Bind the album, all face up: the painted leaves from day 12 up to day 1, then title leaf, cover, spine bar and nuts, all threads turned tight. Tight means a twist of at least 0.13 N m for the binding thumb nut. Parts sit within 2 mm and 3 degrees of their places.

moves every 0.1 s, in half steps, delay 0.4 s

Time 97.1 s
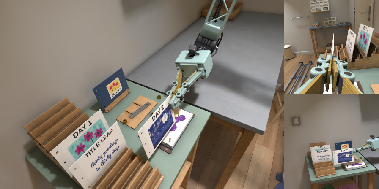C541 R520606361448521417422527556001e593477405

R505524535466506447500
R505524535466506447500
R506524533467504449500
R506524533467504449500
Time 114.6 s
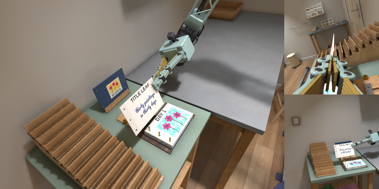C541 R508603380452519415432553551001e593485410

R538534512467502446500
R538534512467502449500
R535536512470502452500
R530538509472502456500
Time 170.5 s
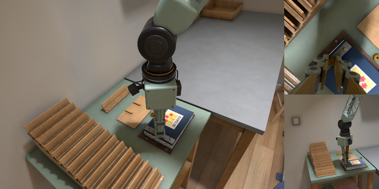C541 R507628346500600500498500600016e575448332

R500500500500420500500
R500500500500420500500
R500500500500420500500
R500500500500420500500
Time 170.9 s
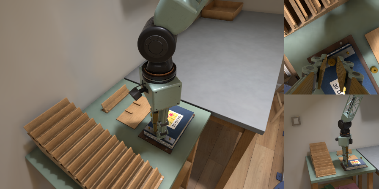C541 R507628346500600500461500592025e575448332

R500500500500420500500
R500498500500420500500
R500498500500420500500
R500500500500422500500
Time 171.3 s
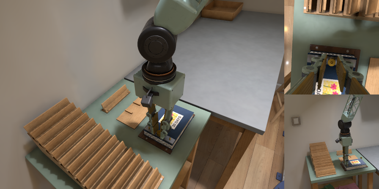C541 R507628346500600500415500553025e575448332

R500500500500422500500
R500500500500420500500
R500500500500420500500
R499500502500422500500
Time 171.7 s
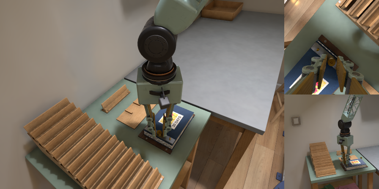C541 R507627346500600500400500495025e575447332

R500500500500420500500
R500500500500420500500
R500500500500420500500
R500500500500420500500
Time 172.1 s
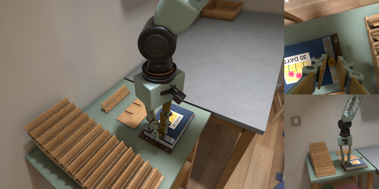C541 R507627346500600500421500439025e575447332

R500500500502420501500
R500500500502422501500
R500500500500422500500
R500500500500420500500
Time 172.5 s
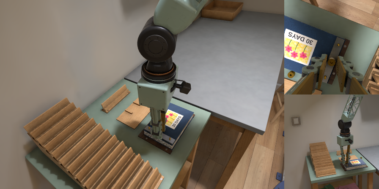C541 R507628346500600500470500405025e575447332

R500500500500420500500
R500500500500420500500
R500500500500420500500
R500500500500420500500
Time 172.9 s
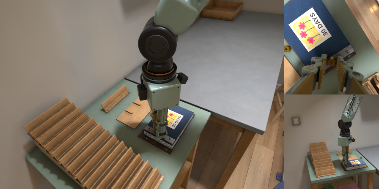C541 R507627346499600500530500404025e575447332

R500500500500420500500
R500500500500420500500
R500500500502422501500
R500500500502422501500
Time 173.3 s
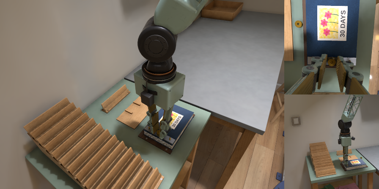C541 R507628346500600500584500445025e575447332

R500500500500420500500
R500500500500420500500
R500500500500424500475
R500500500500470500500
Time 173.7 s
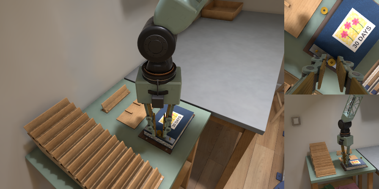C541 R507627346500600500600500495025e575447332

R500500500500534500500
R500500500500572500500
R500500500500582500500
R500500500500582500500
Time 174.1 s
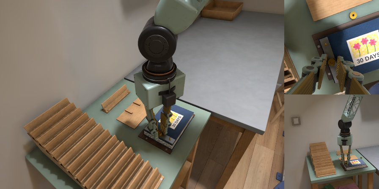C541 R507627346500600500585500552025e575447332

R500500500500582500500
R500500500500582500500
R500500500500582500500
R500500500500580500500
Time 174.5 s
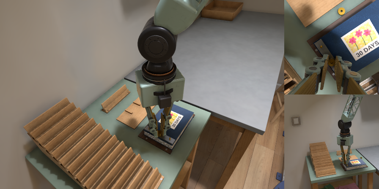C541 R507628346500600500599500515016e575447332

R500500500500580500500
R500498500499580502500
R500498500499582502500
R500498500500582500500
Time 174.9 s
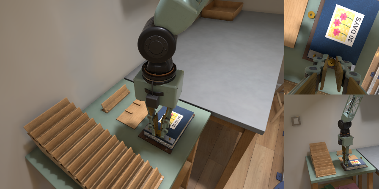C541 R507628346500600500589500454016e575447332

R500498500498580499500
R500498500498580499500
R500498500500580500500
R500500500500582500500
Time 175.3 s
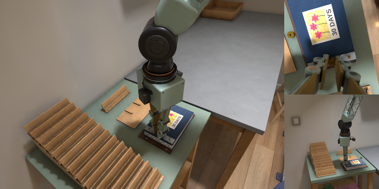C541 R507628346499600500546500411016e575447332

R500498500499582502500
R500498500499582502500
R500498500498580499500
R500498500498582499500
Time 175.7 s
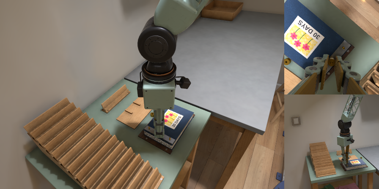C541 R507628346500600500486500401016e575447332

R500500500500582500500
R500498500499582502500
R500498500499582502500
R500498500500582500500
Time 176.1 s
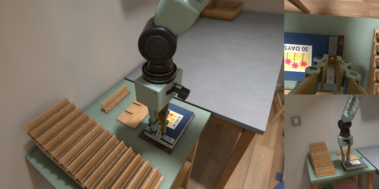C541 R507628346500600500431500427016e575448332

R500498500501582498500
R500500500500582500500
R500500500499582502500
R500500500499582502500
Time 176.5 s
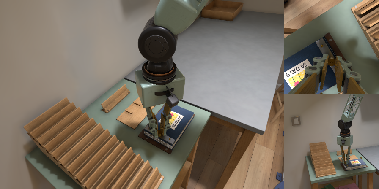C541 R507628346499600500402499481017e575447333

R500500500500584500500
R500500500500584500500
R500500500500582500500
R500500500500582500500
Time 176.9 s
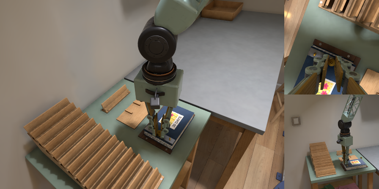C541 R507628346499600500408499540016e575447332

R500498500500578500500
R500498500500552500500
hold
hold
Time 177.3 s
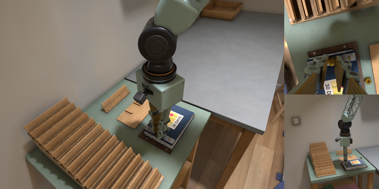C541 R507628346499600500450500586017e575447332

hold
hold
hold
R501498503
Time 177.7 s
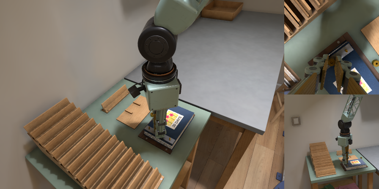C541 R507628346500600500485500599017e575447332

hold
hold
R502498501500520500500
R502498501500536500500
R499498502500528500500
R499498502
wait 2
R499498502500502500510
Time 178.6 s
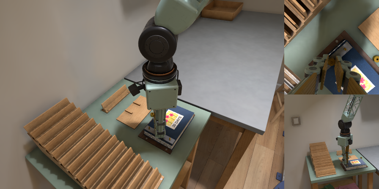C541 R507628346499600500498500600017e575447332

hold
hold
hold
R500500500
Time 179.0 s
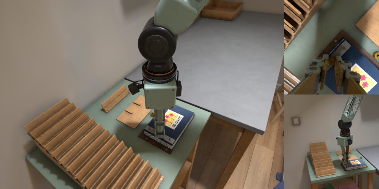C541 R507628346500600500502500600017e575447332

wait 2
R500482500500498500500
R501464503500496500500
R500456510500484500500
R500466517500468500500
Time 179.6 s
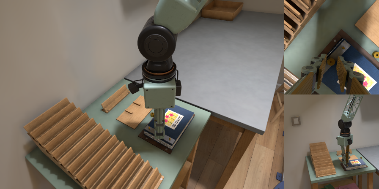C541 R507627346500600500503500600027e575447333

R501480530500450500500
R502490540500434500500
R502500547501428498500
R502500547501426498500
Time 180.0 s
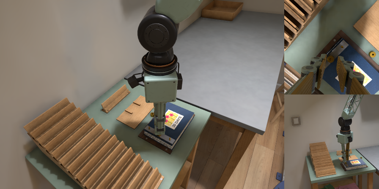C541 R507621347499600500497500600027e579443332

R504498544500426500500
R504500544500426500500
R503500546502426501500
R500500546502426501500
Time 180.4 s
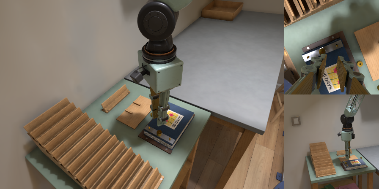C541 R508618355500600500454500589027e581442337

R503500546502426501500
R503502546503426499500
R504500544503428499500
R503500546500428500500
